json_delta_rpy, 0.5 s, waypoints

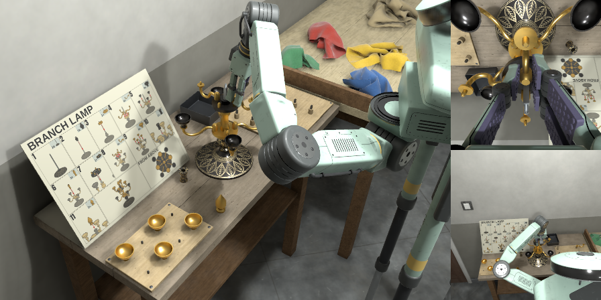R 625 -76 238, 22 -8 -97, 37 93 1, 15. Base. Camera 405 1016 981, 17 -75 -64, -97 -24 2

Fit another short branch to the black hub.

{"arm": {"position": {"x": -0.3, "y": 0.5, "z": -12.0}, "grip": 0.06}, "base": {"forward": 0.0, "left": 0.1, "turn_left": 0.0}}
